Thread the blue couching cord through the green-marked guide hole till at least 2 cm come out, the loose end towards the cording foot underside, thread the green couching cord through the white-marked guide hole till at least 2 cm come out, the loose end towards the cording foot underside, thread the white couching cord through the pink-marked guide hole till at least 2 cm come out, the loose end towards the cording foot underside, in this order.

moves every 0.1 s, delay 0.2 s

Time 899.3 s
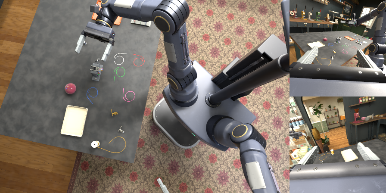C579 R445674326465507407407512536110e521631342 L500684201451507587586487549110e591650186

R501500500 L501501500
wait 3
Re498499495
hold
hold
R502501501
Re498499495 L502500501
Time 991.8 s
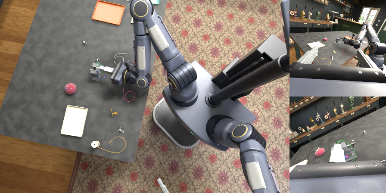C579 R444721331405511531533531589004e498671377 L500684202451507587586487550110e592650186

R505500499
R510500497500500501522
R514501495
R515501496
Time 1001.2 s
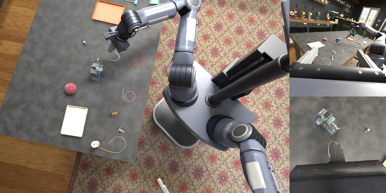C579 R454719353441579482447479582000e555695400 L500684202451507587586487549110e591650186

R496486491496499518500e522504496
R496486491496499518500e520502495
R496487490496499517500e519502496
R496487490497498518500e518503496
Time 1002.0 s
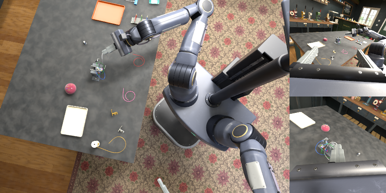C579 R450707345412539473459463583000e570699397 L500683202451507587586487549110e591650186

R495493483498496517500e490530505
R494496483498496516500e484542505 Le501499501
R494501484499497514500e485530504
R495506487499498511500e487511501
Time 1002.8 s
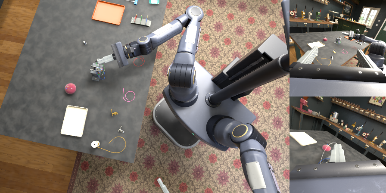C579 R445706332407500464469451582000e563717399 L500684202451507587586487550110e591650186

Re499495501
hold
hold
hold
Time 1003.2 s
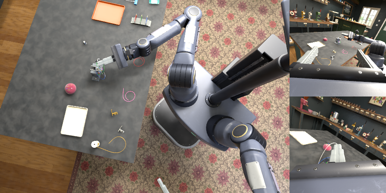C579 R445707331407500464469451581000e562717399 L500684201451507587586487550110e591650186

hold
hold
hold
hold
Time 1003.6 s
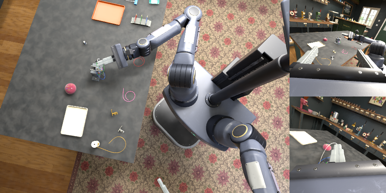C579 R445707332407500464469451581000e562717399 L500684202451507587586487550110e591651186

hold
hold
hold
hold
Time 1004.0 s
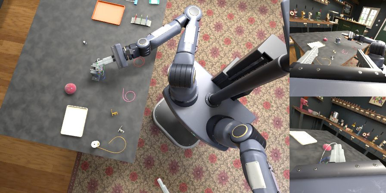C579 R445707332407500464469451581000e562717399 L500684202451507587586487550110e591651186

hold
hold
hold
hold
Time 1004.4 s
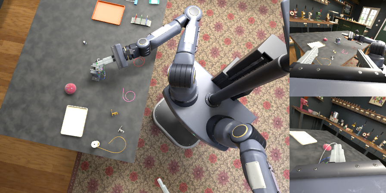C579 R445707332407500464469451581000e562717399 L500684202451507587586487550110e591651186

hold
hold
hold
hold
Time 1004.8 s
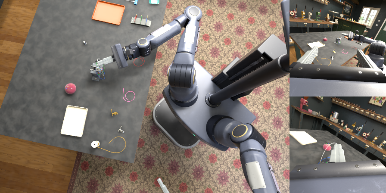C579 R445707332407500464469451581000e562717399 L500684202451507587586487550110e591651186

hold
hold
hold
hold
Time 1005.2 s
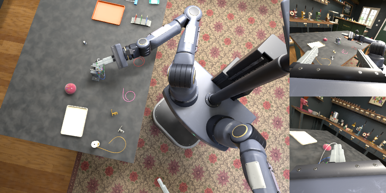C579 R445707332407500464469451581000e562717399 L500684202451507587586487550110e591651186

hold
hold
hold
hold
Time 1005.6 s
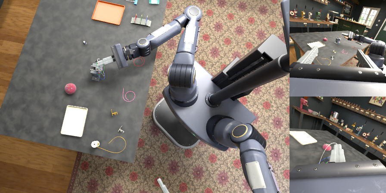C579 R445707332407500464469451581000e562717399 L500684202451507587586487550110e591651186

hold
hold
hold
hold
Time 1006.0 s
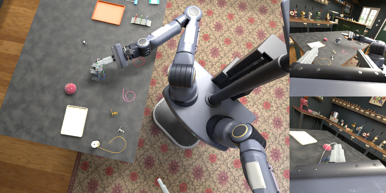C579 R445707332407500464469451581000e562717399 L500684202451507587586487550110e591651186

R500502501
R499504503e500496500
R499504503e500495500
R500504502e500496500
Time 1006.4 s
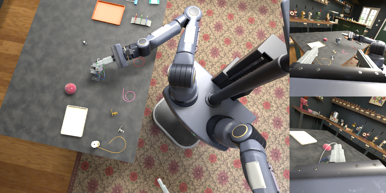C579 R444708332407500464469451581000e562717399 L500684202451507587586487550110e591650186

R500504501e500495501
R501503501e500495500
Re500495500
R501501500
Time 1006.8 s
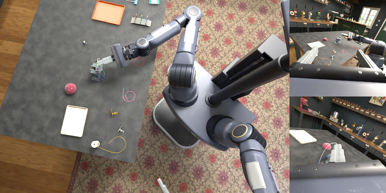C579 R444709332407500464469451581000e562716399 L500684201451507587586487550110e591650186

hold
hold
R501501501
hold
R500502501
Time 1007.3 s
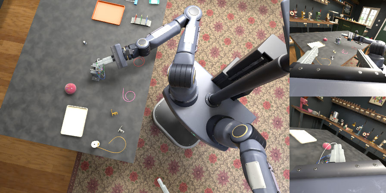C579 R444709332407500464469451581000e562716399 L500684202451507587586487550110e591651186

Re500497501
R501503500e501495501
Re500496500
R502503499e501496501
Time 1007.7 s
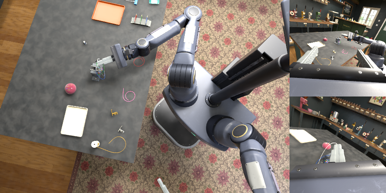C579 R444710333407500464469451581000e562717399 L500684202451507587586487550110e591650186

R502504499e501495501
R501503500e499496500
Re500495501
hold
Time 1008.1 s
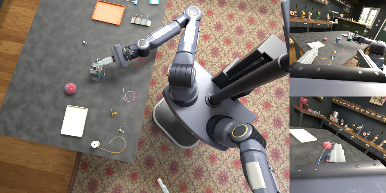C579 R444711332407500464469451581000e563716399 L500684201451507587586487550110e591651186

hold
hold
hold
R501505499e500497501
R502509499499500500500e500497500
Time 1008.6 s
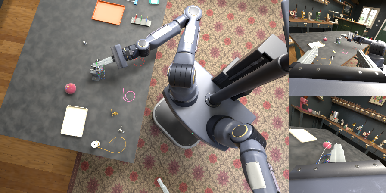C579 R444711333407500464469451581000e562716399 L500684202451507587586487550110e591650186

R502512499497500499500e500496500
R502513499495500499500e499495500
R501513499494500498500e499496501
R502513499493500497500e500496501
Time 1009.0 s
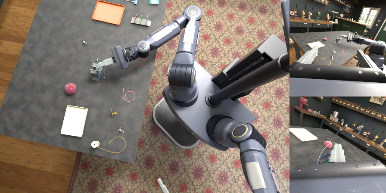C579 R444714332407500464468453582000e563716399 L500684202451507587586487550110e591650186

R502511499495500498500e500496501
R502508499497500499500e500496501
Re499494501
R501502500
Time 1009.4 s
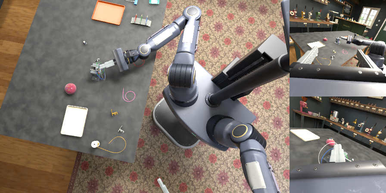C579 R445720331407500464467462586000e562717399 L500684202451507587586487550110e591650186

hold
hold
R501501500500500500509
hold
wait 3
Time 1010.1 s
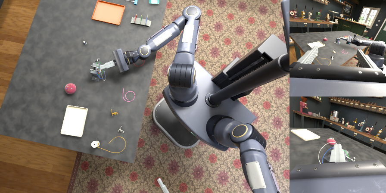C579 R445720331407500464467463587000e562717399 L500684202451507587586487550110e591650186

hold
R506500502
R514501505e520490497
R522500509500500500522e530485492
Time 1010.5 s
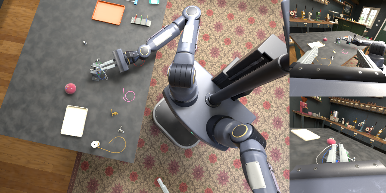C579 R445720331407500464467463587008e563717399 L500684202451507587586487550110e591650186

R526500510e537483489
R524501509e533483488 Le501499502
R515501505e521488492
Re505495497
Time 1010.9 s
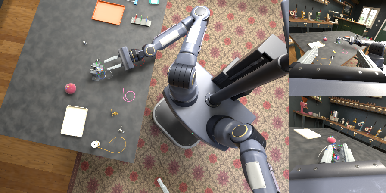C579 R454720335407500464467463587030e578711394 L500684202451507587586487549110e591651186

Re499497500
Re500495501
hold
hold
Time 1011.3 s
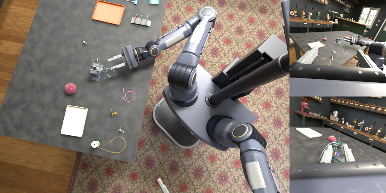C579 R456720336407500464467463587030e579711394 L500684202451507587586487550110e591651186

hold
hold
hold
hold
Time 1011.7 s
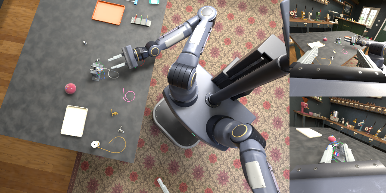C579 R456720336407500464467463587030e579710394 L500684202451507587586487549110e591651186

hold
hold
hold
hold
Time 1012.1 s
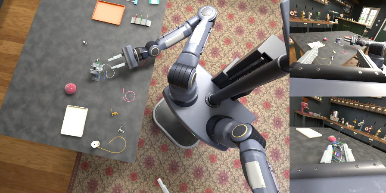C579 R456720336407500464467463587030e579711394 L500684202451507587586487549110e591651186

hold
hold
hold
hold
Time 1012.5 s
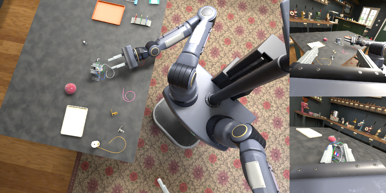C579 R456720336407500464467463587030e579711394 L500684202451507587586487549110e591651186

R497502496495504497492
R493504493491510493500
R493506494490513491500
R494507496490513491500
R495508497490513492500
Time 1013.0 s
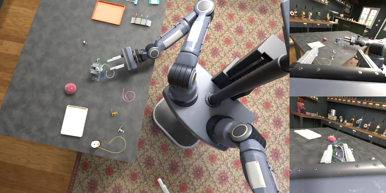C579 R455721334405502470471471591030e570697396 L500684202451507587586487550110e591651186

R496508497490514493500
R496509498489514494500
R496511498490513495500
R495513497493510496500
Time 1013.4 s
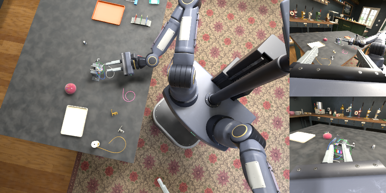C579 R452724332401512491489490599022e545686398 L500684201451507587586487550110e591651186

R493513497496506498500
R491509498498503499500
R490504500
R490500501
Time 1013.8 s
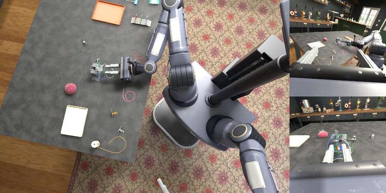C579 R449729331401517502502500600022e531693399 L500684202451507587586487550110e591651186

R490500500
R492501500
R494501500
hold
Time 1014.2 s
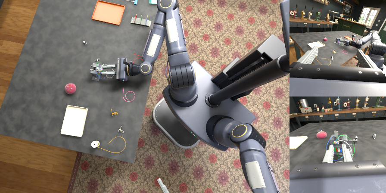C579 R444729331402517502502500600022e528692398 L500684202451507587586487550110e592651186

R500500500
hold
hold
hold
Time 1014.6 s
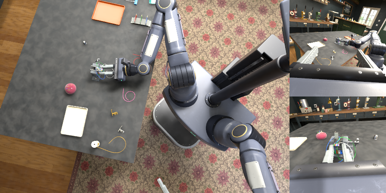C579 R442729331402517502502500600022e527692398 L500684202451507587586487550110e591651186

R501501501500500500497
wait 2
R501501500500500500497
hold
R501501500500500501497
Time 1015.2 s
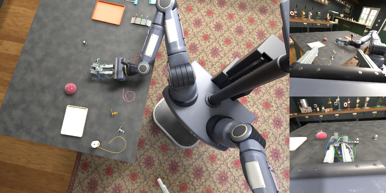C579 R442729331402517502502500600019e527692398 L500684202451507587586487549110e591651186

hold
R501501500500500500497
R501500500
R501500500500500500497
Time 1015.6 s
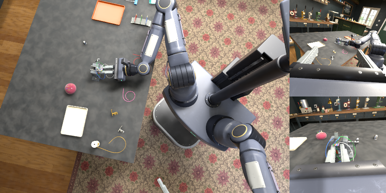C579 R442729331401517502502500600010e527693398 L500684202451507587586487550110e591651186

hold
R501501500500500500497
hold
hold
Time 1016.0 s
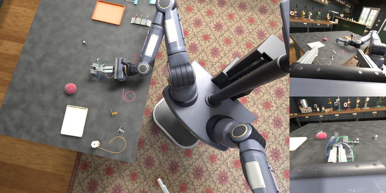C579 R442729331402517502502500600001e527693398 L500684202451507587586487550110e591651186

hold
R502503500500500499500
R502506500500500497500
R502508500500500496500
